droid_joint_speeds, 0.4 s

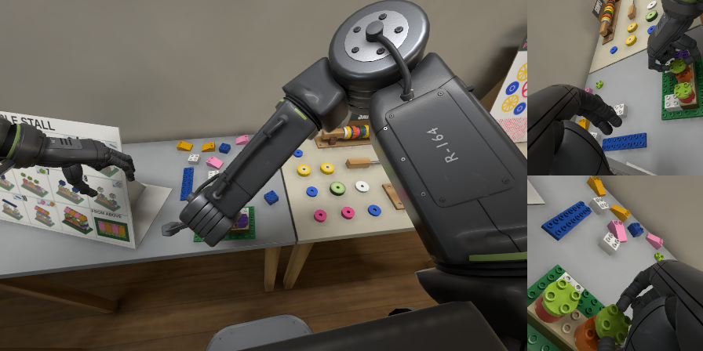R joints 112 1 -121 122 61 -76 134, 392 45 69, 0 0 -100, 100 -8 0, 16, tips 14 19 91, 14 58 92, 5 38 52, -9 35 47, -18 35 43. L joints 133 76 -125 122 114 -56 -21, 424 239 202, 0 0 -100, -50 87 0, 54, tips 12 -6 104, 20 -73 105, 6 -73 105, -8 -34 55, -18 -33 50. Torso joints 606. Base. Head -10 50. Camera 129 -11 522, 63 -11 -77, -17 -98 0

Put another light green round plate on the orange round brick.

[0.02, -0.02, -0.02, 0.00, 0.01, 0.04, 0.01, 0.99, 0.000, 0.000, 0.000, 0.000, 0.000, 0.000, 0.000, 0.000, 0.000, 0.000, 0.000, 0.000, 0.000, 0.000, 0.000, 0.00, 0.00, 0.00, 0.00, 0.00, -0.01, 0.00, 0.33, 0.000, 0.000, 0.000, 0.000, 0.000, 0.000, 0.000, 0.000, 0.000, 0.000, 0.000, 0.000, 0.000, 0.000, 0.000, -0.002, 0.000, 0.000, 0.000, 0.00, 0.00]
